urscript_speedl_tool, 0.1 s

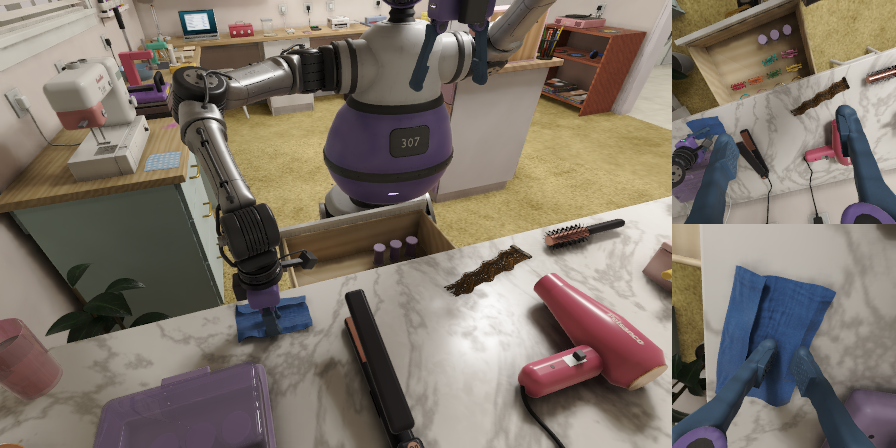R -132 507 374, 0 100 0, 23 0 -97, 16. L 183 157 588, 0 100 0, 97 0 23, 100. Camera 694, -2 61 79, 100 3 0

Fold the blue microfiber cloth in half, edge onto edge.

speedl(in_tool([-0.014, -0.084, 0.005, -0.01, -0.03, -0.06]), a=5) # right
rq_move(214) # right
speedl(in_tool([0.000, 0.000, 0.000, 0.00, 0.00, 0.00]), a=5) # left
rq_move(0) # left
